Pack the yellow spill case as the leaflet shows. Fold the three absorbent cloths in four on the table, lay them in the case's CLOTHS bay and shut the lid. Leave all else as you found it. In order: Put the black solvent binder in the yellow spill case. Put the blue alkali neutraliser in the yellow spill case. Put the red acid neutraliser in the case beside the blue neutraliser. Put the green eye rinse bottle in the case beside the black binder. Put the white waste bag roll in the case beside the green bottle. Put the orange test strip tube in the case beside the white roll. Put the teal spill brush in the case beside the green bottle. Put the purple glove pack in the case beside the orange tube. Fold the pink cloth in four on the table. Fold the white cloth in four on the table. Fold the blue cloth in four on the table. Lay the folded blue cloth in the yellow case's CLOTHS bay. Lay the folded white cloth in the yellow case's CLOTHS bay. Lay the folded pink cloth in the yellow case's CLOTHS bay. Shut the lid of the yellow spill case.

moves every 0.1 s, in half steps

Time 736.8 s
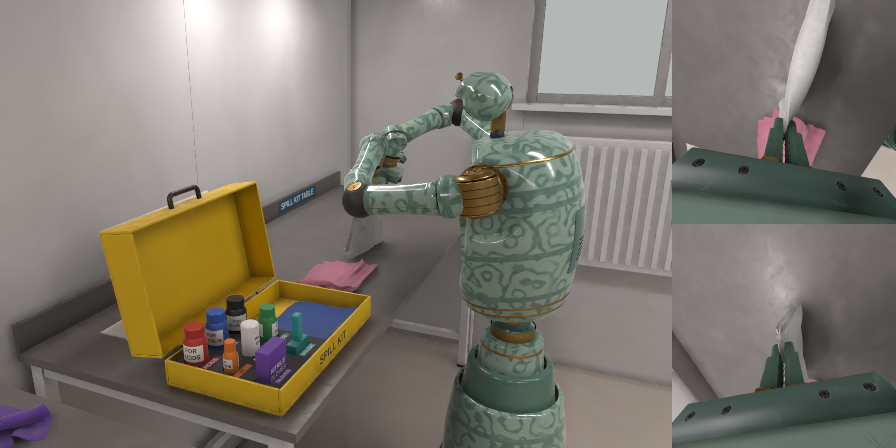C516 R534618732479597510587524456004e606547762 L516618696478597511587524457005e513588623

R480446477503500505500 L480444478502500504500
R480448472503500505500 L479448475503500505500
R480454468503500505500 L480454468503500505500
R480460463 L480460463502500504500
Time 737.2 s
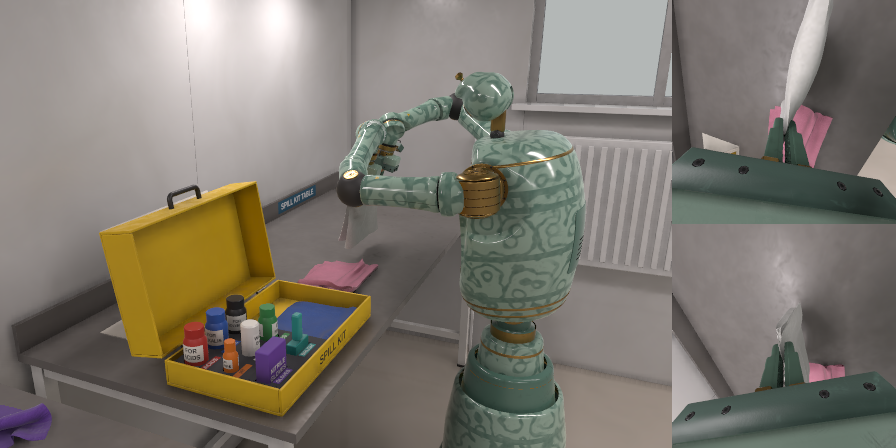C516 R529607726475596512586528457004e603542758 L511607691475596513586528457005e509579618

R480468459502500504500 L478466460502500504500
R478474455 L478474455
R477480449 L479482448
R477488444 L479488444
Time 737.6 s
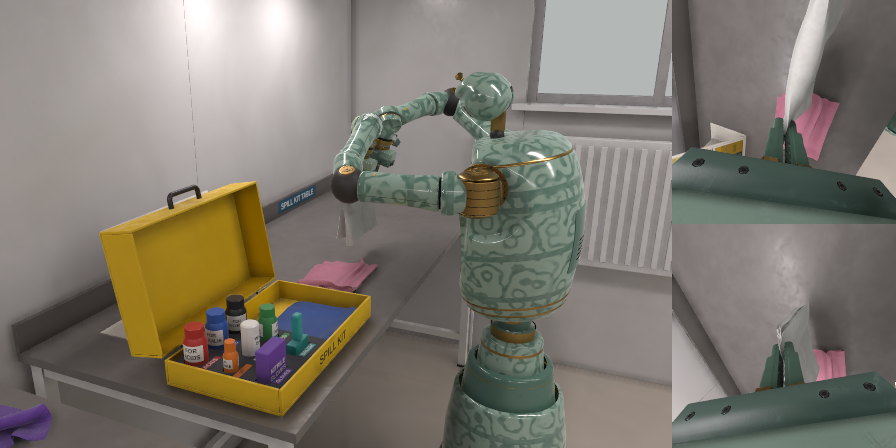C516 R524601717474596513585529457004e596538752 L507601681473595514585530458005e505575608

R478492442501498502500 L478492442
R478494442 L478494442499500503500
R479494439 L478494442
R479496439499500503500 L477494440
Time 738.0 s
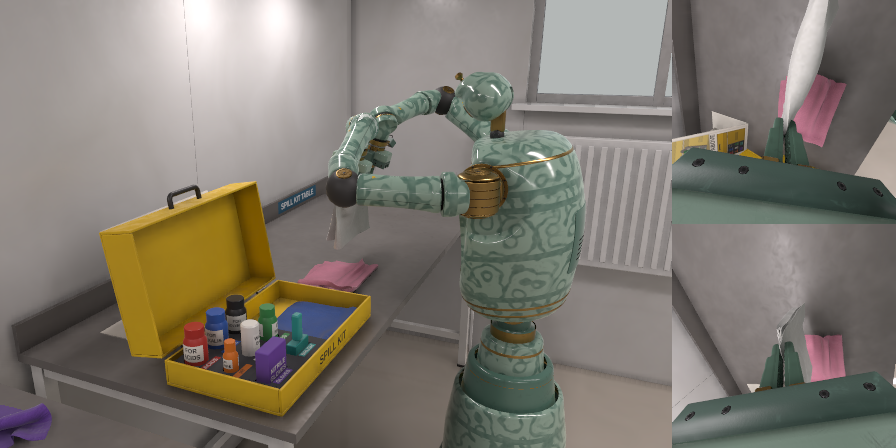C516 R519600704473595513585530457004e588536744 L501600669472595514585531458005e503574595

R477496440 L477494440
R478494442501500502500 L478496442
R478494442 L478496442501500502500
R478494442 L478494442
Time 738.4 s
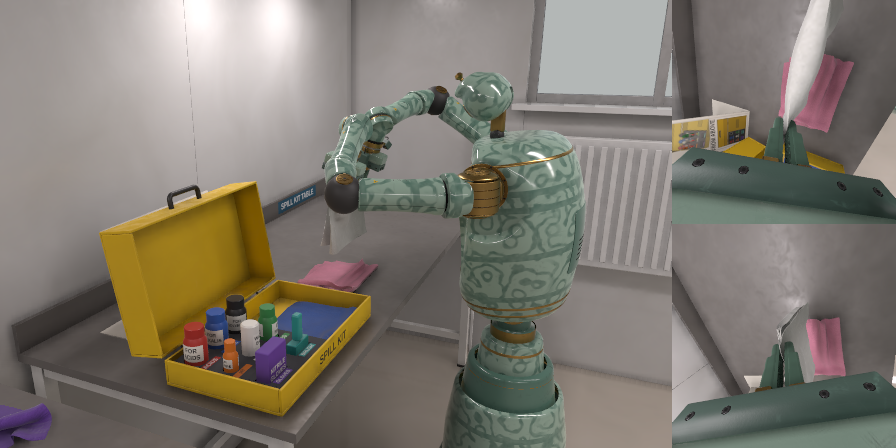C516 R514599691473595514585531457004e580536734 L496599656472595514585532458005e502575582

R479494439500500504500 L477494440e506510444
R478494442 L478494442e508512447
R482496449 L482496449e507510456
R485496456 L485496456
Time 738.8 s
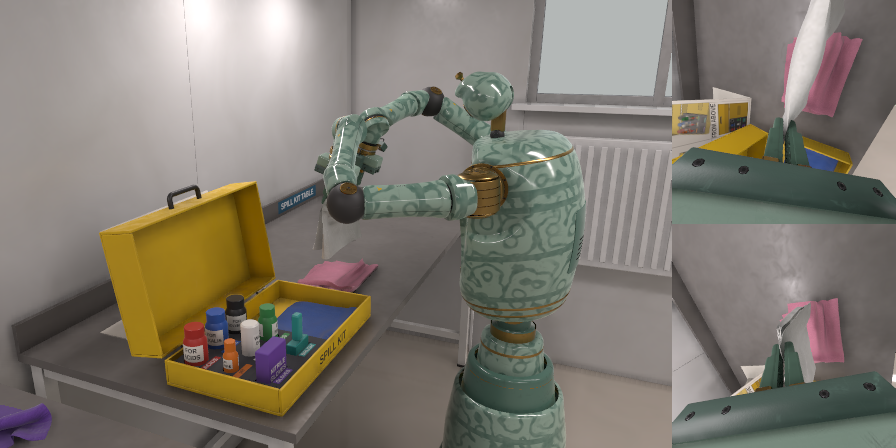C516 R509598679471595514585532457004e574535724 L491598644472595515585532458005e504577570

R489496468 L489496468
R493498477 L493496477501500502500
R497498488 L497498488
hold
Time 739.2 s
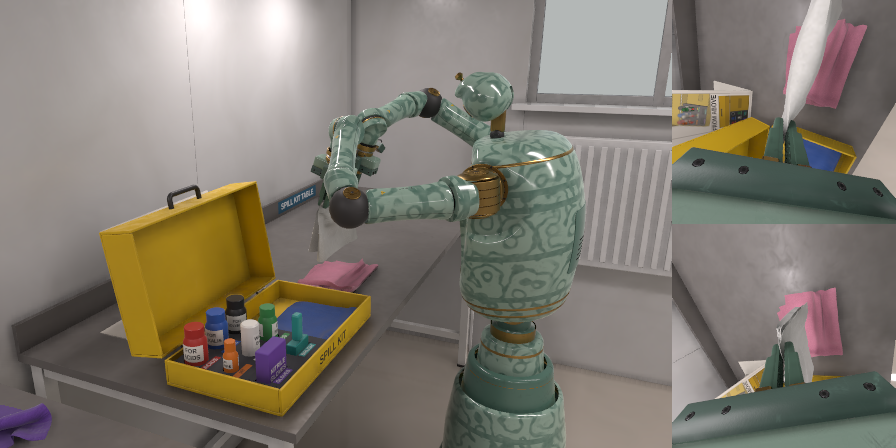C516 R507598674471595514585532457004e571536719 L489598638471594515585533458005e505578565

hold
hold
hold
R502500499
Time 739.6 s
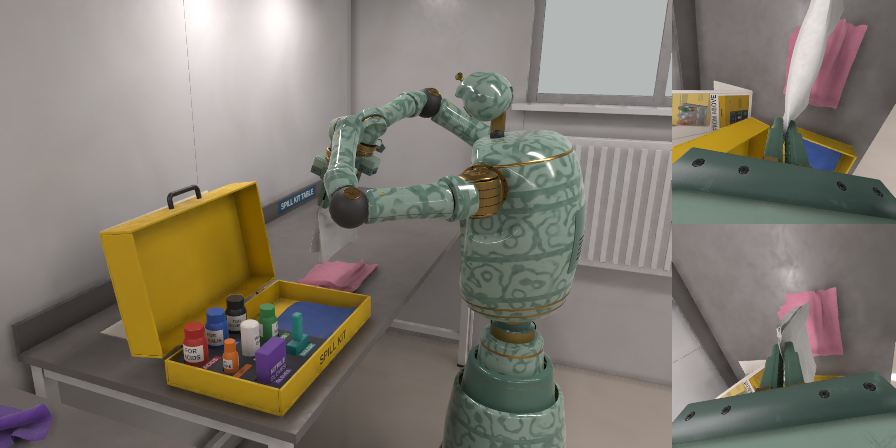C516 R507598674471595514585532457004e572536719 L489598638471595515585533458005e505578565

hold
L503498501
hold
hold
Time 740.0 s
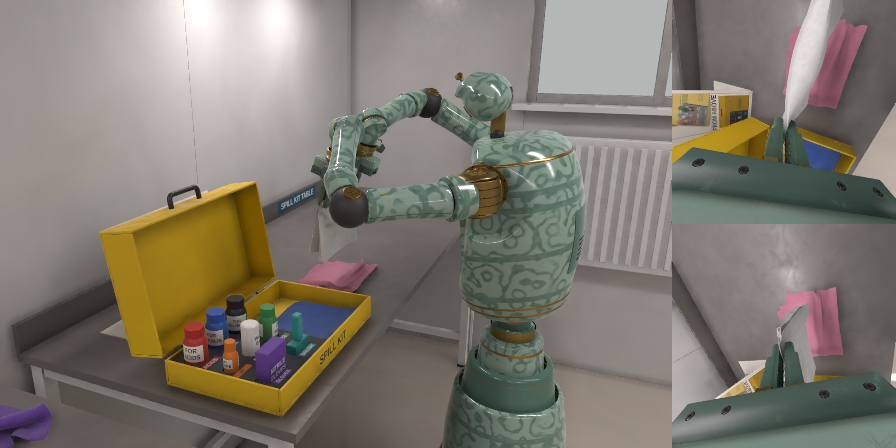C516 R507598674471595514585532457004e571536719 L490597638471595515585533458005e505578566

hold
hold
B500504500
B500512500
B501521500
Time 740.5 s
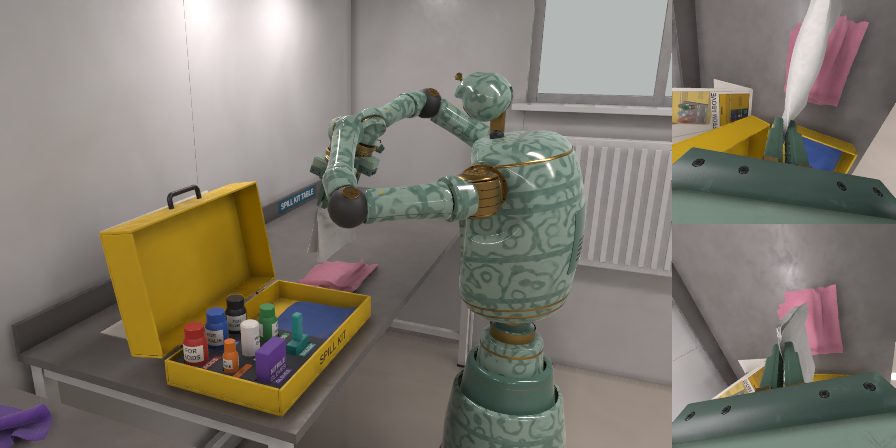C516 R506598671471595514584532457004e571536717 L488597636471595514585533458005e504578564

B501530500
R498500496502500499500 B501537500
B502545500
B502549500
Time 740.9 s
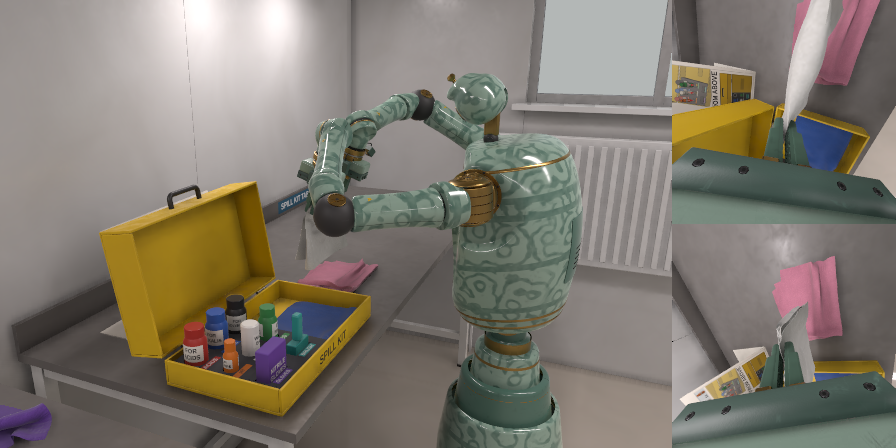C516 R498598656471595514585532457004e563536703 L480597620471595515585533458005e497578550

B502552500
B502554500
B502556500
B502553500
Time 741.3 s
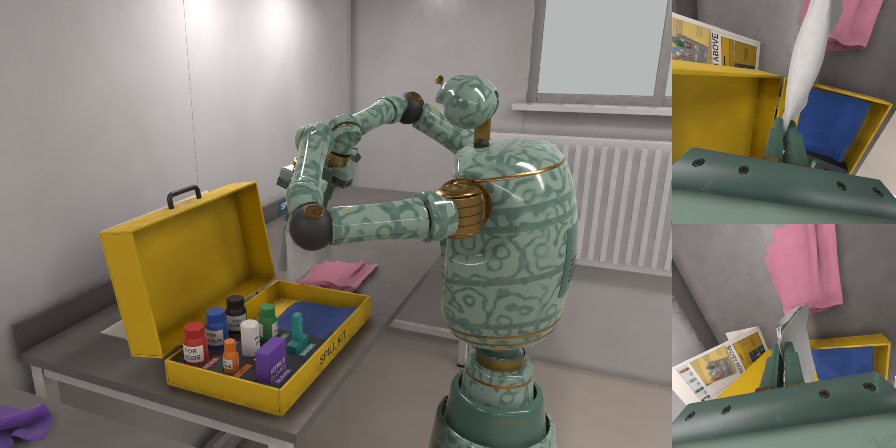C516 R486598635471595514585532458004e552536682 L468597599471595515585533458005e485578529

B502549500
B501545500
B501538500
B501531500
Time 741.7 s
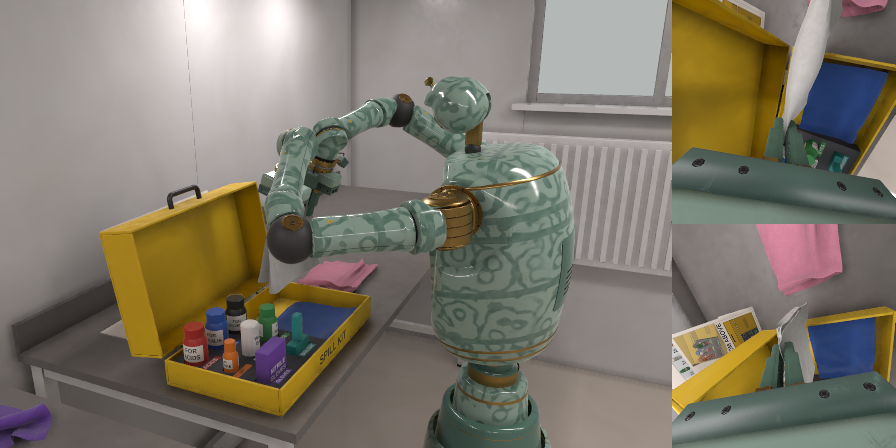C516 R478598618471595514585532458004e543536665 L460597583471595515585533458005e476578512

B501523500
B501514500
hold
hold
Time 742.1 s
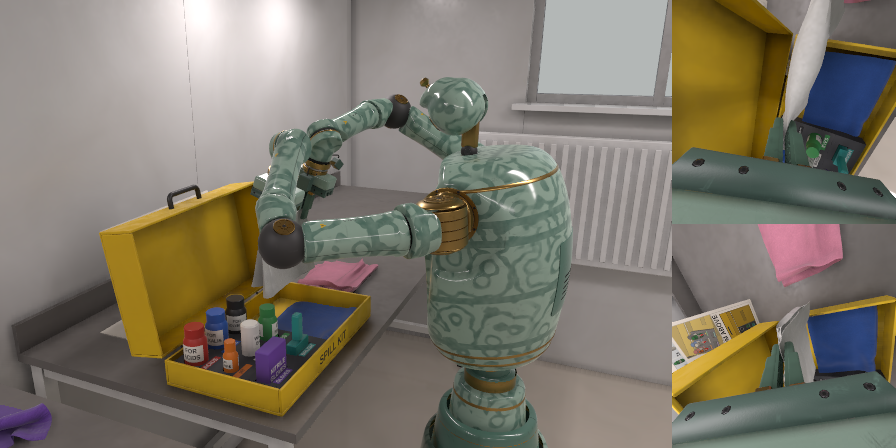C516 R475598614472595514585532458004e539536659 L457598579471595515585533458005e473578506

hold
hold
hold
hold
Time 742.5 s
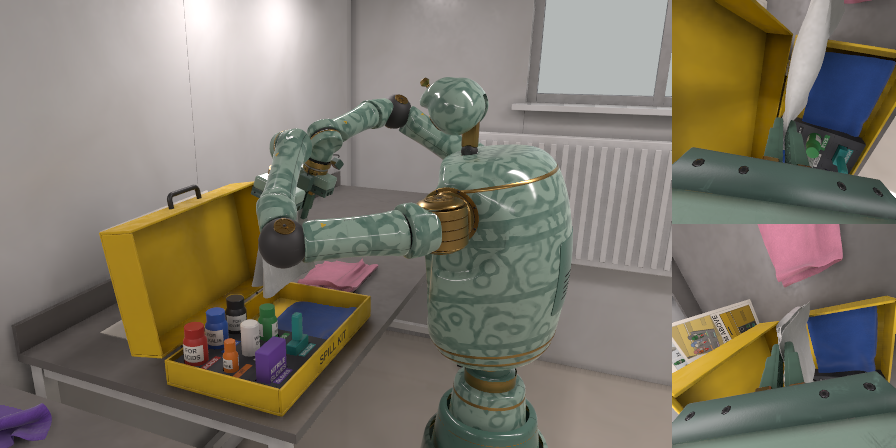C516 R475598614471595514585532458004e539536660 L458597579471595515585533458005e473578506

hold
hold
hold
hold
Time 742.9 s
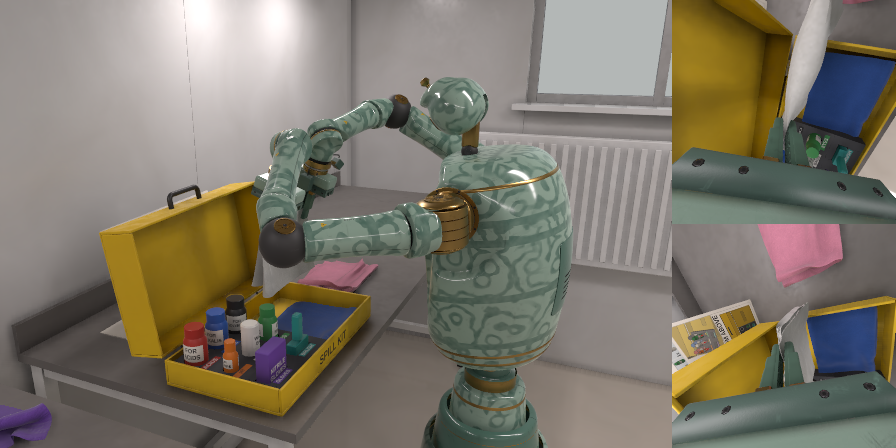C516 R475598615471595514585532457004e539536660 L458597579471595515585533458005e473578506

hold
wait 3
R496500493 L496500493
R491500487 L493500486
R487502478 L487502478500498500500
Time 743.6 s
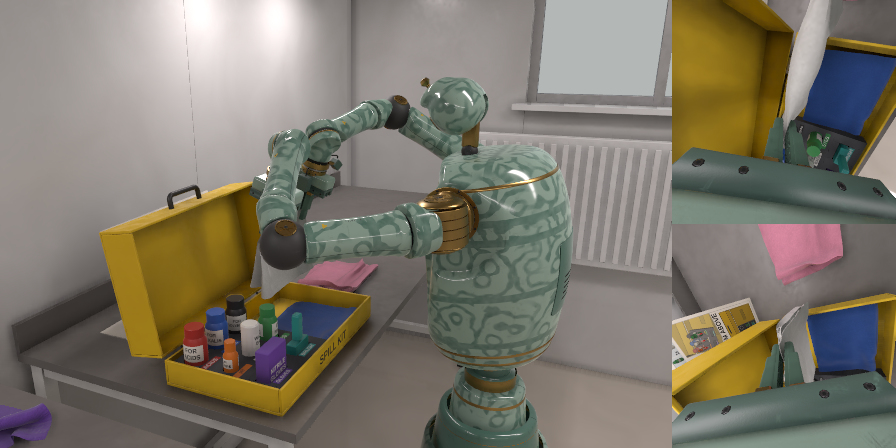C516 R474598613472595514585532457004e539536658 L456598577471595515585533458005e474578505

R482502473501498502500 L484504472
R480504472501496502500 L481504469
R480504472 L481504469500498500500
R481506474 L482508473
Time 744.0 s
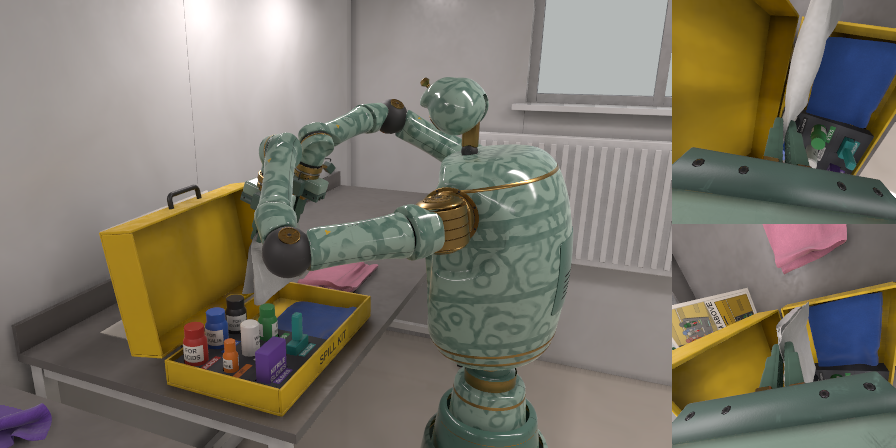C516 R469599607471595514585532459004e536538652 L452599571471595514585532459005e475580500

R482512478501498502500 L484512477
R487520486 L488520486
R490526494 L490528494
R493532499 L494532501
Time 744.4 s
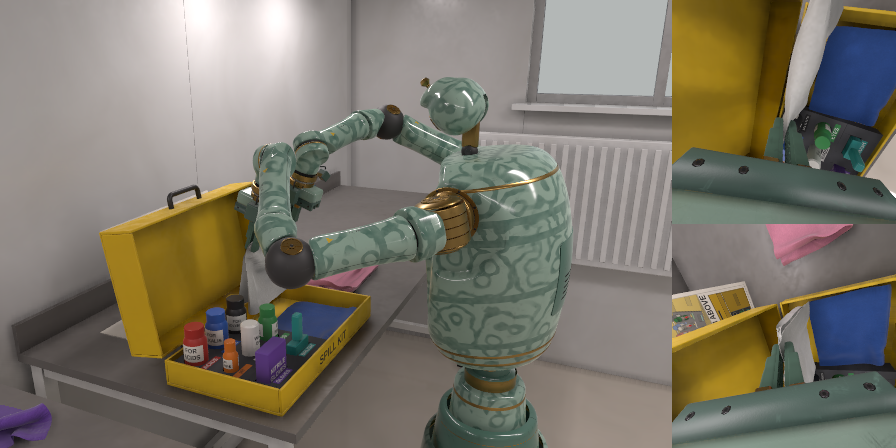C516 R466604604471595514585533460004e533541648 L449604568471595514585532459005e477584497

R495536503500500500500 L496534502e504534500
R498536501 L498536501
R500534500 L500536500
R507530496 L508532498
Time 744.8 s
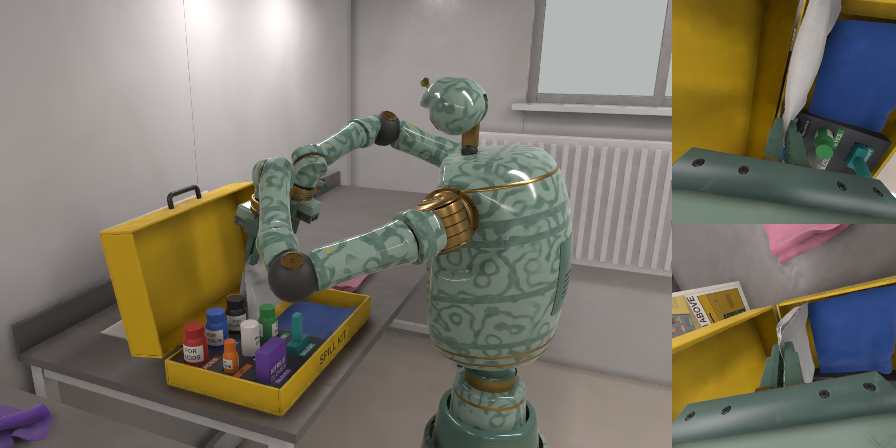C516 R466612604471595514586532460004e531546648 L449612568471595514585532459005e478591497

R515528495 L515528495
R522522491 L522522489
R528516489 L527518487
R531516485 L531518485
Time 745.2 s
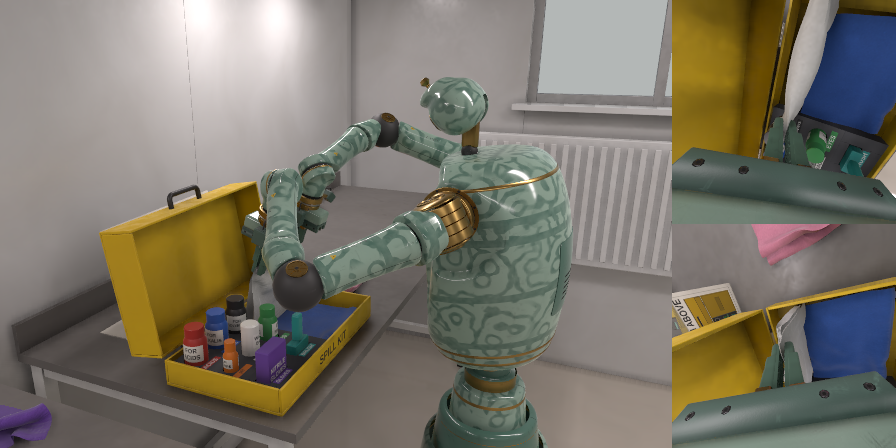C516 R471617602471595514586533460004e531547649 L454617566471594514585533459005e480594493

R531520485499500498500 L531518487499500498500
R529522486498500496500 L529522486498498496500
R528524489498500496500 L527524487497500495500
R528526489498500496500 L527526487497500495500
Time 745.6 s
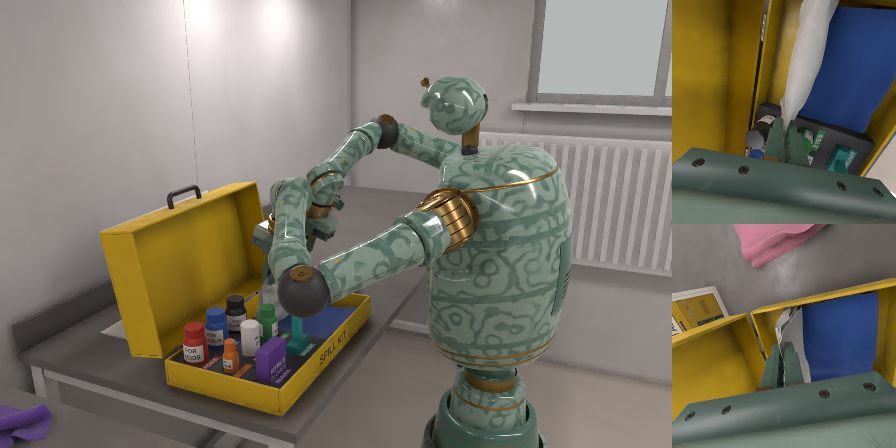C516 R477622599473595513586530459004e530548649 L460622563473595513586530459005e483595489

R527526487498500496500 L528526489498500496500
R525526488498500496500 L525526488498500496500e514516487
R525526488498500496500 L525526488
R525528488 L526528489498500496500
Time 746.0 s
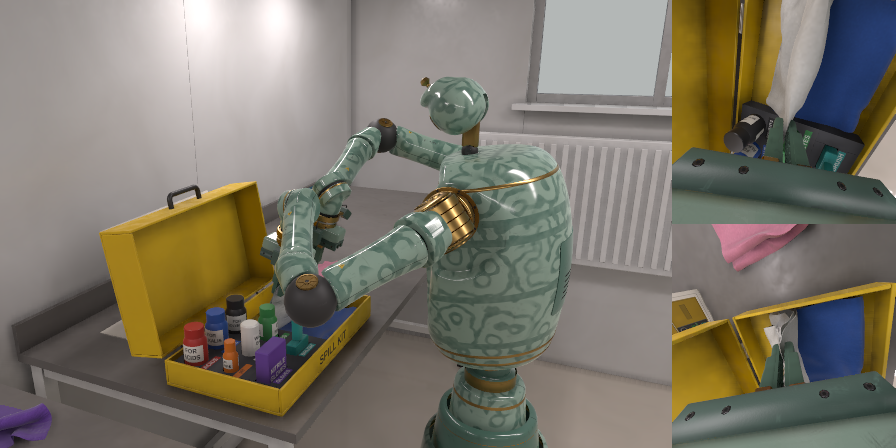C516 R482628597475596512587527459004e529551649 L465628561475596512587528459005e486597486

R526526489499500498500 L526526489
R526526489498500496500 L525526488498500496500
R525526488 L525526488
R525528488498500496500 L523528489498500496500
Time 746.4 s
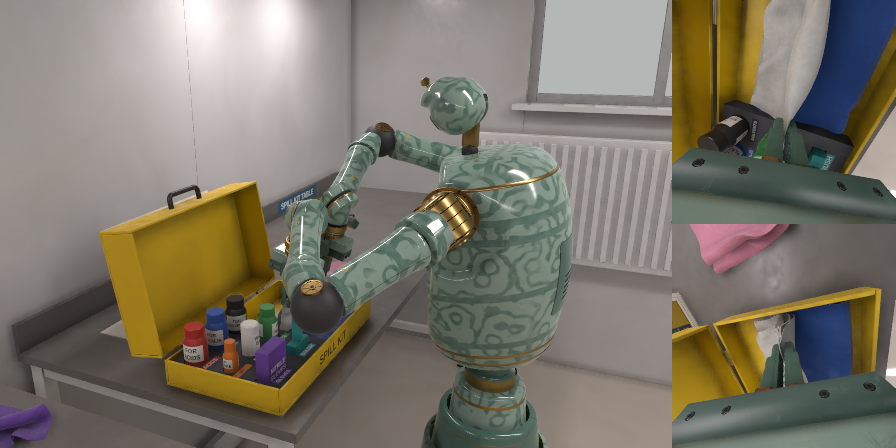C516 R487634594477597511587525459004e528554649 L471634558477597511587525459005e488599483

R526528489 L523528489
R524526490499500498500 L525528488498500496500
R525526488498500496500 L526526489
R525528488498500496500 L526526489498500496500
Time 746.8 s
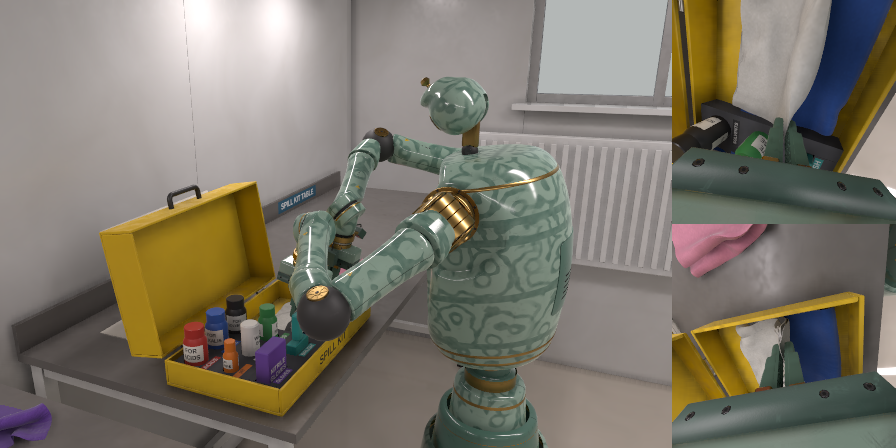C516 R493640592480597510588523458004e527557648 L476640556480597510588523458005e491601480

R526528489498500496500 L525528488498500496500
R526528489498500496500 L525528488498500496500
R525526488498500496500 L526526489498500496500
R523524489498500496500 L523524489497500495500
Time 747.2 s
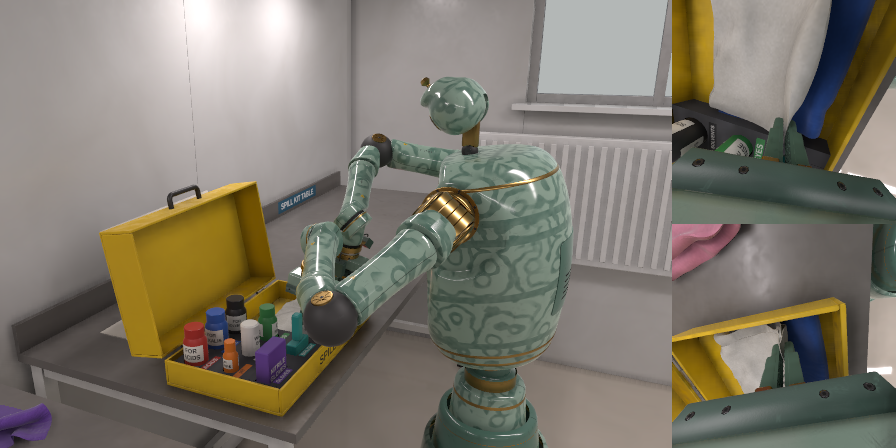C516 R498647589482598509589520458004e526561647 L481646553483598509589520458005e494602477

R518518491498500496500 L520520490
R515514495 L514514493499500498500
R512510497499500498500 L511510495499500498500
R507504496499500498500
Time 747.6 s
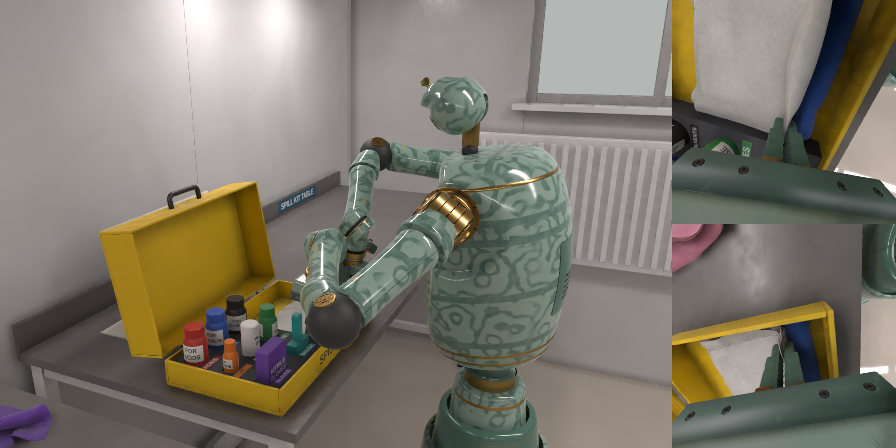C516 R501649588484598508589518458004e526563647 L484649552485598508589517458005e496602475

hold
R500500500
hold
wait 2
R502498499500500500519 L503500501500500500518
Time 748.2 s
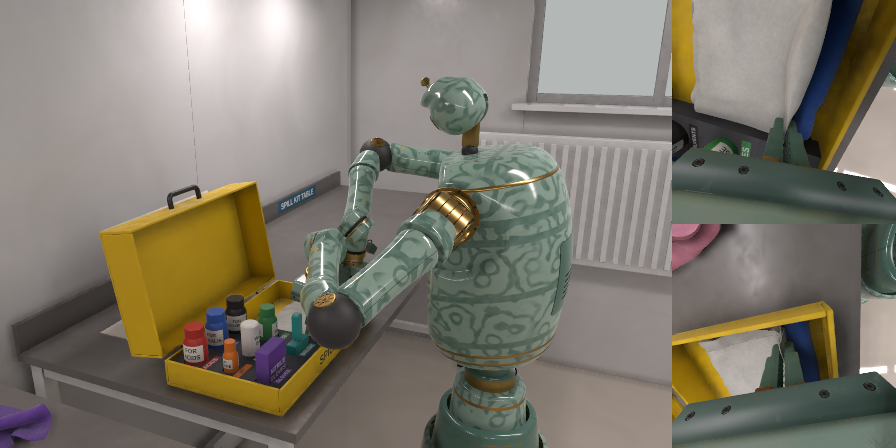C516 R501650588484598508589517458004e526563646 L484649552485599508589517458005e496602475

hold
hold
L500498500
hold
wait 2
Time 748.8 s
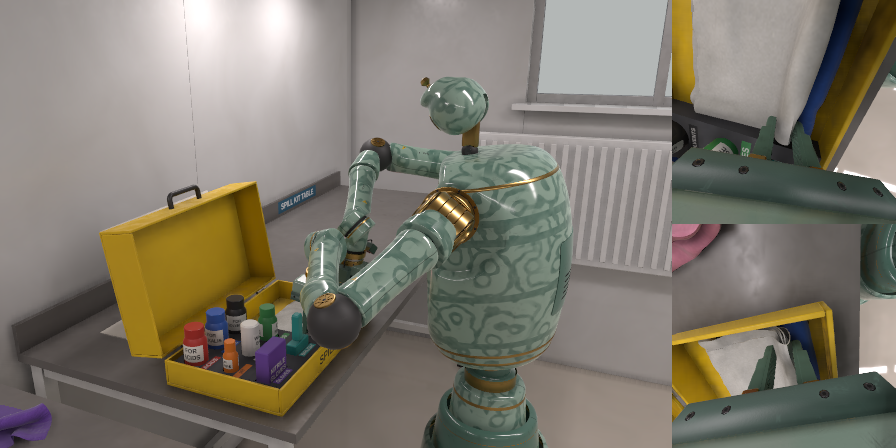C516 R501650588485599508589517458023e526563646 L484649552485599508589517458023e496602476

R502492499499500498500 L502492499499500498500
R504482498497500495500 L504482498496500495503
R505474497496500491500 L507474496494500492500
R506468499495498489503 L507468496495500489500
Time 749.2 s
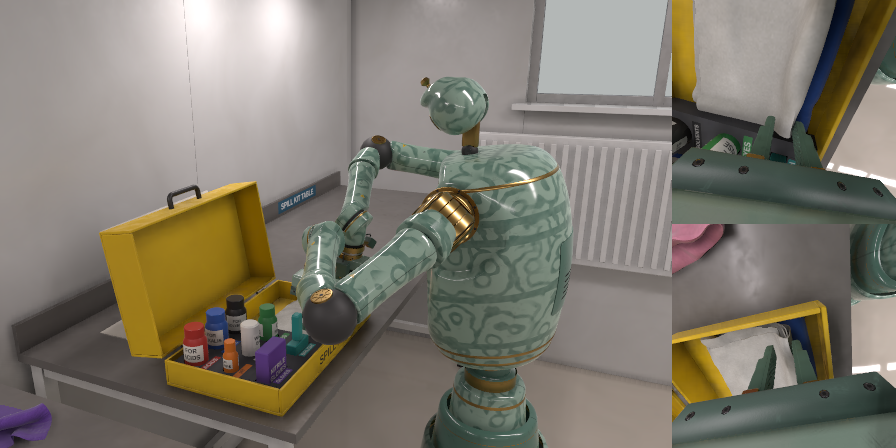C516 R502645587489599505590512458023e526562648 L485645551489599505590512458026e494601477

R504464498496498491500 L505464497496500491500
R502462499496500491500 L502462499496500491503
R500460500496500493500 L498460501496500493500
R495462503497500495504 L495460503497500495500
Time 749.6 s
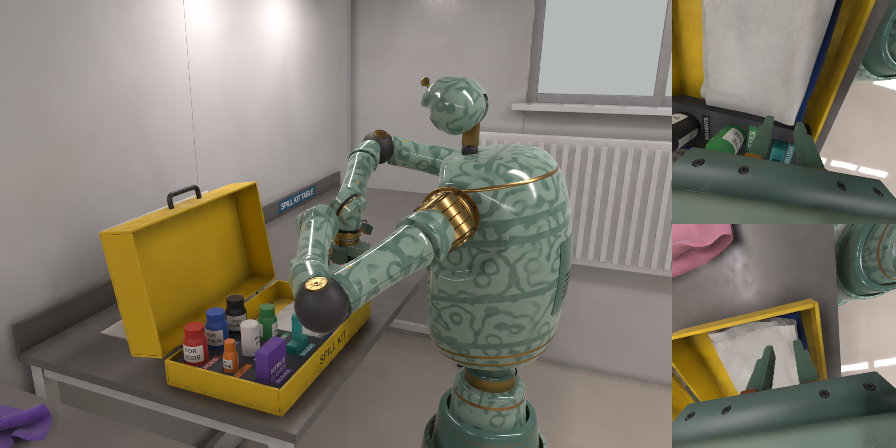C516 R502637587495600502591506458031e527559650 L485637551495600502590506457029e491596479

R493462504498500496500 L495462503498500496500
R495462503498500496500 L495462503498500496504
R495462503498500496500 L493462504498500496500
R493464504498500496504 L493462504498500496500
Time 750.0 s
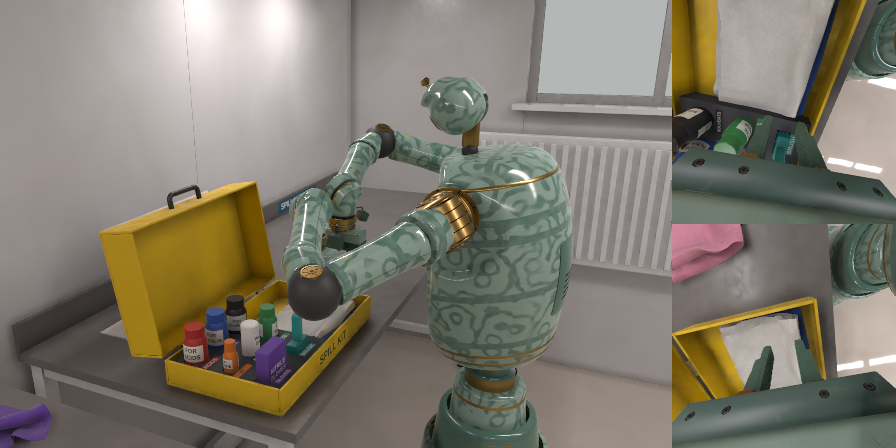C516 R500629588498600501591502458035e528555651 L483629552497600501590503457033e487592481

R495466503498500496500 L495466504498500496500
R496472502 L495472504498500496500
R497478504501500497500 L496480502
R497484504 L498486501499500498503
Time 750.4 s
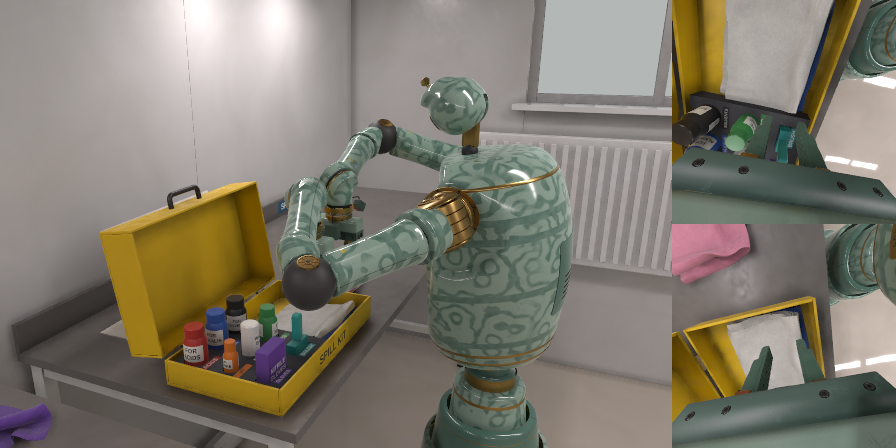C516 R499624589500600500591500458034e529552652 L482624552500600500590500457033e485588483

L500492500
hold
hold
R502498499
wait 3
R500500500
hold
L499498498
hold
